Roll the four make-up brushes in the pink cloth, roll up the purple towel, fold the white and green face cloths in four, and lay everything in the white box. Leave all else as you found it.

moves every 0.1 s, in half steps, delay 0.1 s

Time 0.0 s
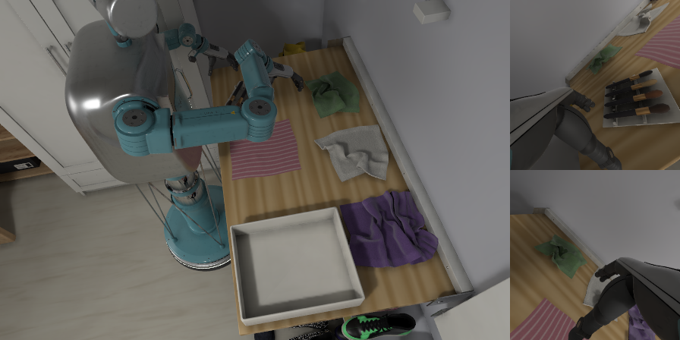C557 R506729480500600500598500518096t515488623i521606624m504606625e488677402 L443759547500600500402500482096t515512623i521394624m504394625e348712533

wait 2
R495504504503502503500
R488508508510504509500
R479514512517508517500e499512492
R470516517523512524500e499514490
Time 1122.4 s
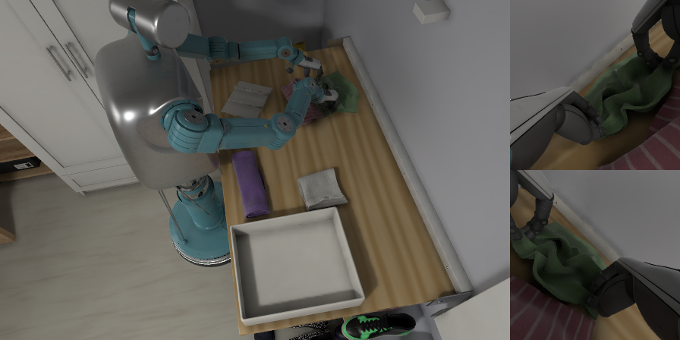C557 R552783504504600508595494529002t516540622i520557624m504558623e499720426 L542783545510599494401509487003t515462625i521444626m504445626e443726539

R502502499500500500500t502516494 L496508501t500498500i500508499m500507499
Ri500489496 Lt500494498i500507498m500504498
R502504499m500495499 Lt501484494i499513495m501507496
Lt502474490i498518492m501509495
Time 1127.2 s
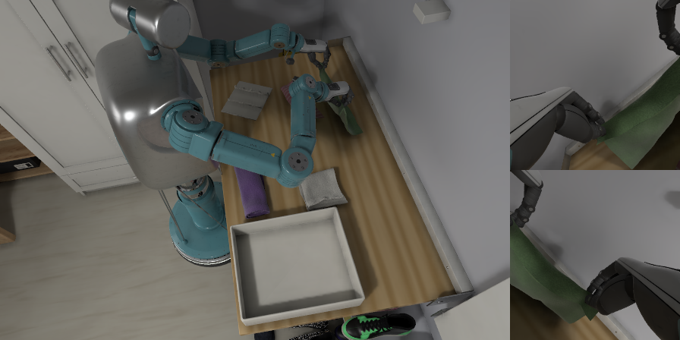C557 R557736466527595513591470529001t516541623i522557625m505557625e509706381 L546736518531595503407531482000t516461625i522446626m504446627e445726534

R500458470503500490500 L501460474503498490500
R500460470501500491500 L501458474504498492500e513488493
R500458470501502491500 L501458474504498492500e513484493
R498458471503502490500 L501458474504498492500
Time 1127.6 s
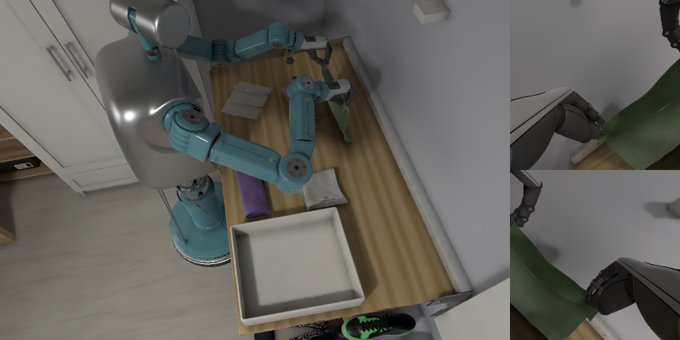C557 R557727460533593514589464528001t516541623i522557625m505557625e508703374 L547727513537593506409538481000t516461625i522446626m504446627e447724533

R499458473503500490500 L499458475504498492500
R497460473504500492500 L499458475504498492500
R499466479502500493500 L501466478502498493500
R499476485502500495500 L499476485502500495500
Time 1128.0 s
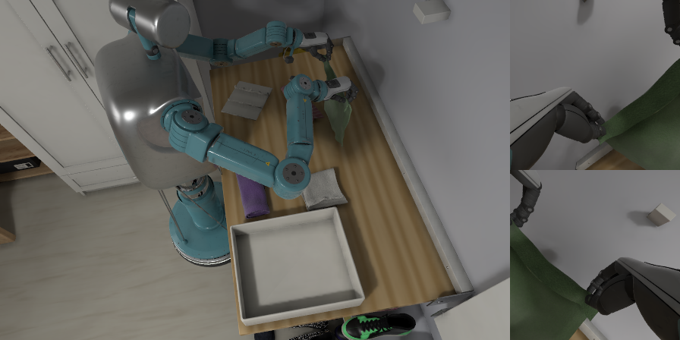C557 R557718454540590516586457527001t516541623i522557625m505557625e506700368 L547718507542590509412543481000t516461625i522446626m504446627e450722530

R499486492 L500486494
hold
R500500500499500498500 L500500500
hold
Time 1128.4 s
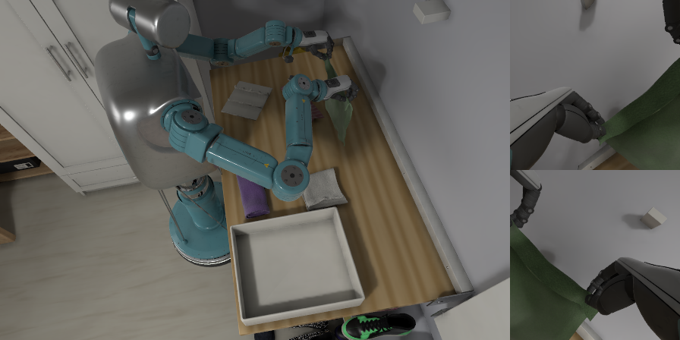C557 R557717454541590517586456526001t516541623i522557625m505557625e506699367 L547717507543590510412544481000t516461625i522446626m504446627e450721530

hold
R500500500
hold
hold
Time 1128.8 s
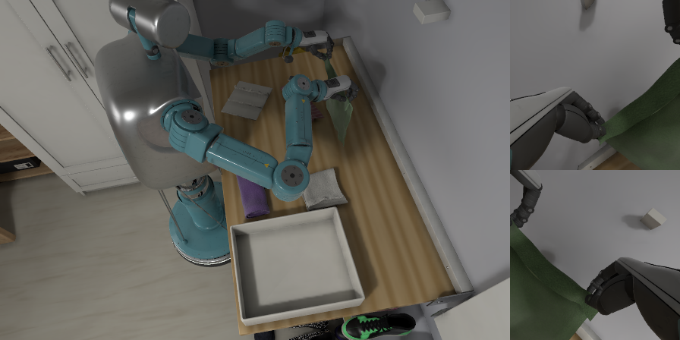C557 R557717454541590517586456527001t516541623i522557625m505557625e506699367 L547717507543590510412544481000t516461625i522446626m504446627e450721530

hold
hold
hold
hold
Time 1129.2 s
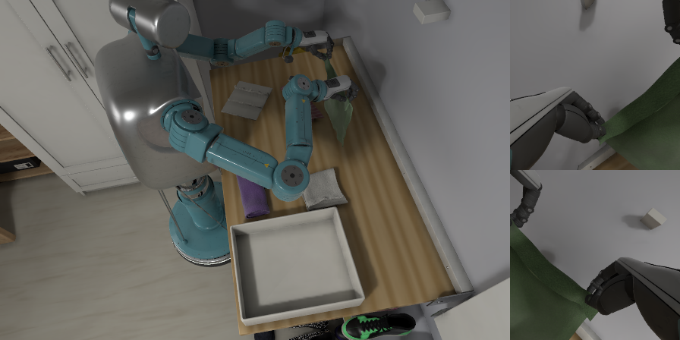C557 R557717454541590517586456527001t516541623i522557625m505557625e506699367 L547717507543590510412544481000t516461625i522446626m504446627e450721530

hold
hold
hold
hold
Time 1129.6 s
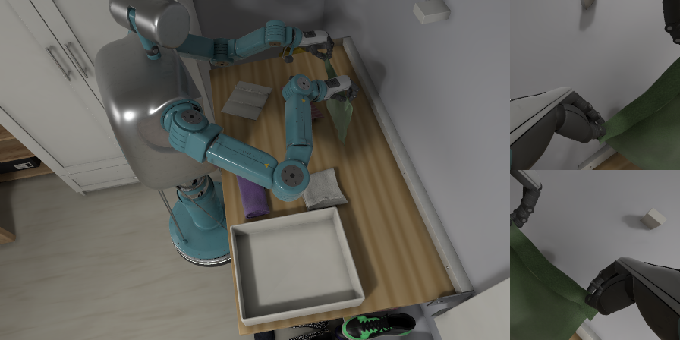C557 R557717454541590517586456527001t516541623i522557625m505557625e506699367 L547717507543590510412544481000t516461625i522446626m504446627e450721530

hold
hold
hold
hold
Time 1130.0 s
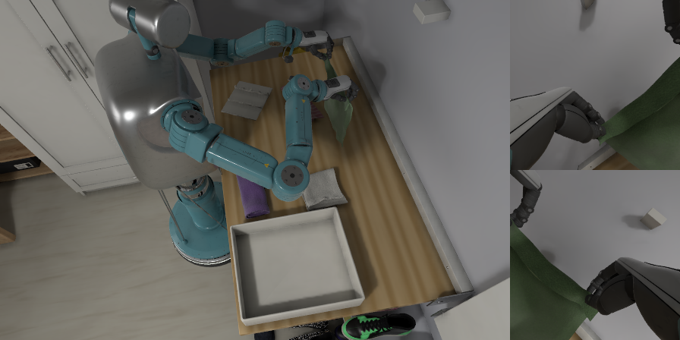C557 R557717454541590517586456527001t516541623i522557625m505557625e506699367 L547717507543590510412544481000t516461625i522446626m504446627e450721530

hold
hold
hold
hold
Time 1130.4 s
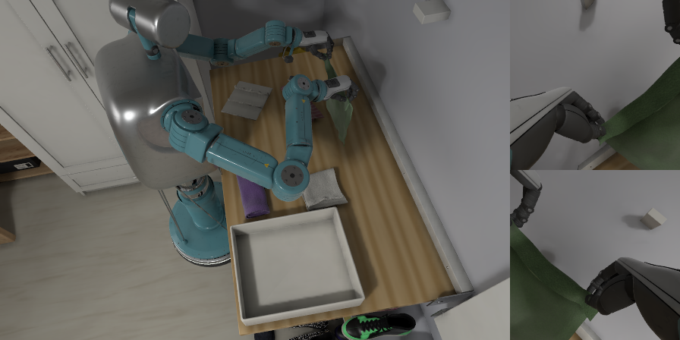C557 R557717454541590517586456527001t516541623i522557625m505557625e506699367 L547717507543590510412544481000t516461625i522446626m504446627e450721530

hold
hold
hold
hold
